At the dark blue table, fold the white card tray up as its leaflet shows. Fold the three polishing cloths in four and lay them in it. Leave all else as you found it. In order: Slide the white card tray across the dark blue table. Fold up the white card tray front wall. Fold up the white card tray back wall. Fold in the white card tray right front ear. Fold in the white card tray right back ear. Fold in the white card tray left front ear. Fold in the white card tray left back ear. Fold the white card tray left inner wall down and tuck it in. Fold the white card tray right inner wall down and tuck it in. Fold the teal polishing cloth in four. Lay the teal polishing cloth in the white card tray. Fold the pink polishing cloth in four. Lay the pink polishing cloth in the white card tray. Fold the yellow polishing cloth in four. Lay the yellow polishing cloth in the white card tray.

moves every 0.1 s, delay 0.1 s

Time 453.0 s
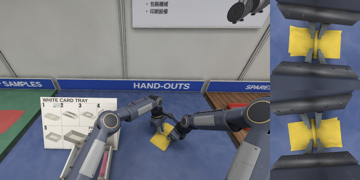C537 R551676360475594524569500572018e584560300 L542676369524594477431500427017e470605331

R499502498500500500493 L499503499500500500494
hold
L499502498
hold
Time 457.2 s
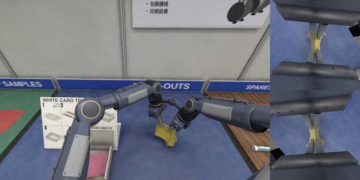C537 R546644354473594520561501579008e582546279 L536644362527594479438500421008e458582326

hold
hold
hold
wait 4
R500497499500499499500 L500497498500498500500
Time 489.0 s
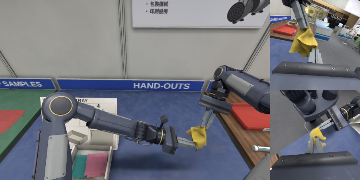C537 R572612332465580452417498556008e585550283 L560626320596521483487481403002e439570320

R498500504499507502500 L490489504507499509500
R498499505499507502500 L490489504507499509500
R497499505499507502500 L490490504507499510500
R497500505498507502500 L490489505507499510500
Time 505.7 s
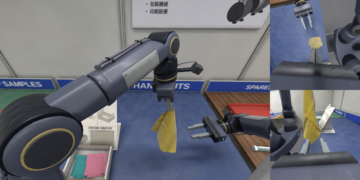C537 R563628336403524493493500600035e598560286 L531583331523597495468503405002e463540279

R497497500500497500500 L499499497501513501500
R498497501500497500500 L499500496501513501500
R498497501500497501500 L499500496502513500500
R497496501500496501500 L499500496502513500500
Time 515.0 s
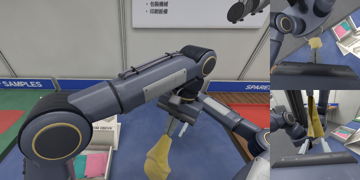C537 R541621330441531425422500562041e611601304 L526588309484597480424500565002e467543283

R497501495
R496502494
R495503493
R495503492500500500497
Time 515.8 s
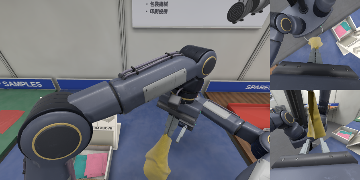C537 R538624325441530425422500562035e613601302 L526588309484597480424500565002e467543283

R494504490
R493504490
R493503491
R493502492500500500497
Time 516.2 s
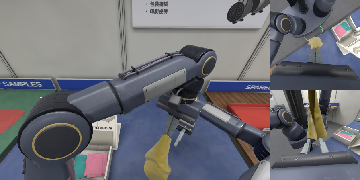C537 R536626321441531426422499562030e614601300 L526588309484597480424500565002e467543283

R494502493
R495502494
R496501495
R497500496
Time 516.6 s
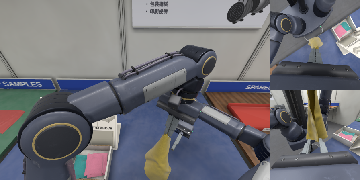C537 R533627318441530425422499562027e615602300 L526588309484597480424500565002e467543283

hold
hold
R499500499500500500487
hold
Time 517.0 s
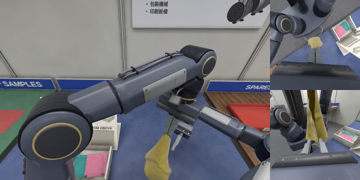C537 R533627317441530425422499562027e615601299 L526588309484597480424500565002e467543283

hold
hold
hold
hold
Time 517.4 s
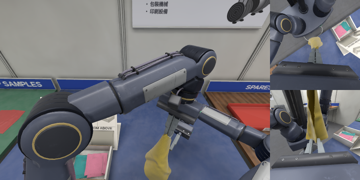C537 R533627317441530425422499562014e615602299 L526588309484597480424500565002e467543283

R499499499500500499486
hold
R499499499500500500500
hold
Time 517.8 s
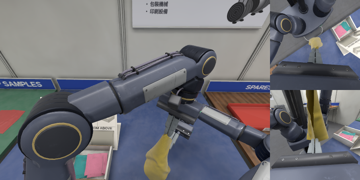C537 R533627317441530425422500562002e615601299 L526588309484597480424500565002e467543283

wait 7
R501499501501500499500 L499500499501497500500
R503498503502500498500 L500500500501494500500
R503497504502500498500 L501499500501492500500
R504497504503500498500 L501500500501491499500
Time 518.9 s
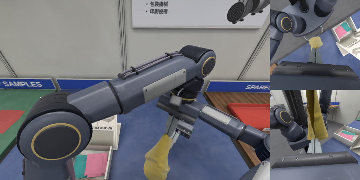C537 R534627318441532426422500562002e615601299 L526588309484597480421500562002e467543283

R505498504503500498500 L501500500501490499500
R505498504502501498500 L501500500502490499500
R505497504502501498500 L501500501502490499500
R505497505503500497500 L501500501502489499500
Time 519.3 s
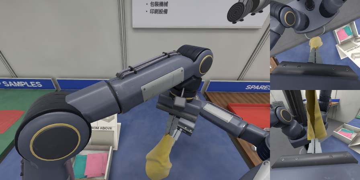C537 R536626320442536427422500563002e614599299 L527589310488597480413500550002e466542283

R505497506504500497500 L501500501502488499500e501499495
R505497505503500497500 L502500501502488499500
R506496505503500497500 L502501501502488499500
R506496506504500497500 L502501501502488499500
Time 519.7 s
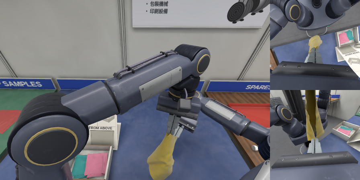C537 R539625323443542429422500563002e614596298 L528588311493598481406500534002e466541281

R506497506504500497500 L502501501502487500500
R506497506504500497500 L502500501502486500500
R507497506504500497500 L502501502502486500500
R507496507503501497500 L502501502502486499500
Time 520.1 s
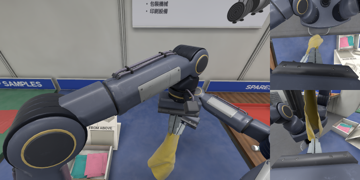C537 R542624326445548432422500563002e613593298 L529589312497598483401499515002e465541280

R507496507503501497500 L503502502502485499500
R507497506504500497500 L502501502502485500500
R507497506504500496500 L503502502502485500500
R508496507504500496500 L503502501502484500500
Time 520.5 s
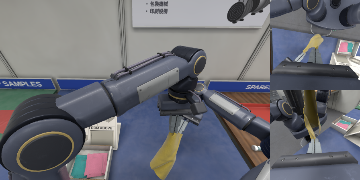C537 R545622329447554435423500564002e612591298 L531590313501599486400500493002e465540279

R508496508505500496500 L503502502502484501500
R508497508505500496500 L503502502502483501500
R507497507504501496500 L503503502502484500500
R507497507504501496500 L503503503502484500500
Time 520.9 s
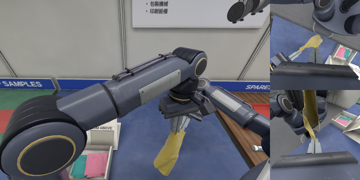C537 R549621333450561439423501564002e611588298 L533591315503599489405499470002e466540277

R508496507505500496500 L503503503502483501500
R508497508505500496500 L504504503502483501500
R508497508504500497500 L503504502502483501500
R508497508504500496500 L503504502502482501500e507499495
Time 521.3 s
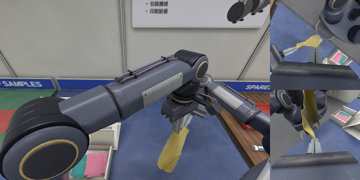C537 R553620337453568443424501564002e610586298 L535593316504600492415500447002e467540276

R508497507505501496500e496489498 L503504503501483501500e508500495
R508497507505501496500e495486497 L504504503501483501500
R508498507505501496500e494487498 L504505503501483501500
R508498508505500496500e494490499 L504505503501483501500
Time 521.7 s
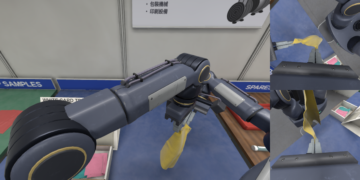C537 R557619340456574448424501565002e609582297 L537595318504600495432500427002e470540274

R508498508505500496500e494491500 L503505503501482501500
R508498507505500496500e495491499 L503505502501482501500
R507498507504501496500e496494500 L503506502501483501500
R508498507504501496500 L504506503501483500500
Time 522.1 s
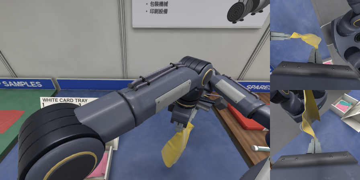C537 R561619344461579454424500565002e606578296 L538598319503600498453500412002e473541273

R508498508505500496500 L504506503501483500500
R507498507505500496500 L503506503500484501500
R507499507504501496500 L504506503500484501500
R507499507504501496500e496493499 L504506503500483501500
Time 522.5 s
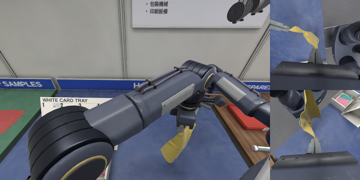C537 R565618348465584459425501566002e605576296 L541601321503600499476500403002e477542273

R507499507504500496500e494491499 L503507502500484501500
R507498507505500496500e494492498 L503507502501484501500
R507499506505500497500e497495499 L503506503501485500500
R507499506504501497500 L503506502500485500500
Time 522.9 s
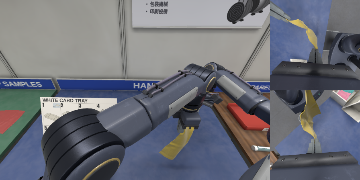C537 R568618351470588465425501566002e603573296 L543604323501600500501500400002e481544273

R507499506504501496500 L503507503500485500500
R506499506504500496500 L503507503500486500500
R506498506504500497500 L503506503500486501500
R506499506504500497500 L503507502500486501500
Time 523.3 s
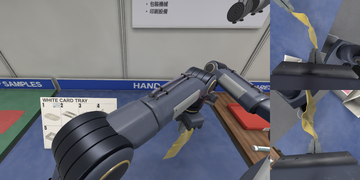C537 R572618354474592470426501567002e602572295 L544607324501600500522500402002e484545273

R506499505504501497500 L503507502500486500500
R505499505503501497500 L503507502500487500500
R505499505503500497500 L502506502500487500500
R505499505503500497500 L502506502500488500500
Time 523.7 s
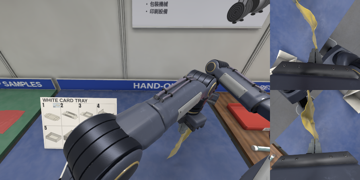C537 R575618357478594475426500567002e602571295 L546610326500600500541500409002e487547274

R505498504503500497500 L502506502500488500500
R505499504503500497500 L503505501500489500500
R504499504503501498500 L502505502500489500500
R504499504503501498500 L502505502500490500500
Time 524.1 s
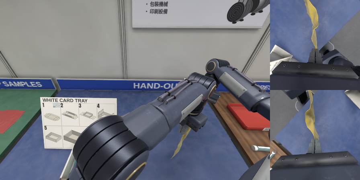C537 R577618359482596479426501567002e601570295 L548613327500600500557500418002e490549274

R504499503503500498500 L502505501500490500500
R503499503503500498500 L502505501500491500500
R503498503503500498500 L501505501501491500500
R503498503502500498500 L501504501501492500500
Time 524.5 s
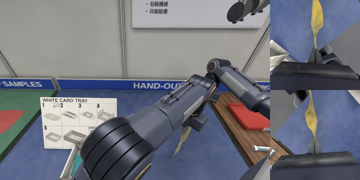C537 R579618361484597483426500568002e601570294 L549616328499600500568500427002e492550275

L500502500500495499500
hold
L499499499500500500500
hold
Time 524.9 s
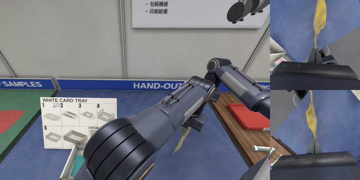C537 R580618362486598485426500568002e601570294 L549617329500600500574500432002e492551275

hold
hold
hold
hold
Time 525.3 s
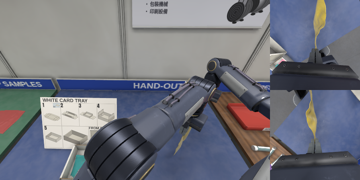C537 R580618362486598485426500568002e601570294 L549617329500600500573500432002e493551275

hold
hold
hold
hold
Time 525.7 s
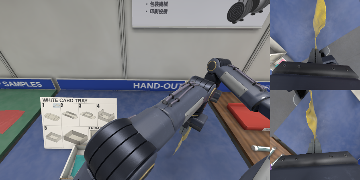C537 R580618362486598485426500568002e601570294 L549617329500600500573500432002e493551275

hold
hold
hold
hold
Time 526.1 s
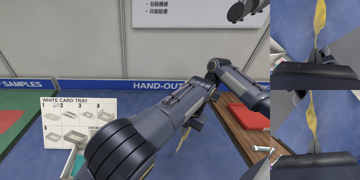C537 R580618362486598485426500568002e601570294 L549617329500600500573500432002e493551275

hold
hold
hold
R498502500 L498502500e503502499
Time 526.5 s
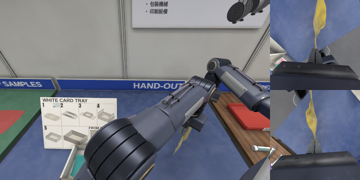C537 R580618362486598485426500568002e601570294 L549617329500600500573500432002e493551275

R497505501 L497504501
R497507502 L496506501
R496507502 L495507502
R496508502 L495508502
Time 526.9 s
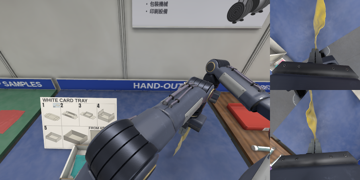C537 R580620363486598484426500568002e601570295 L549619329500600500573500432002e493551274

R496508502 L496508502
R496508502 L495509501
R495509503 L495509502
R495509503 L494509503
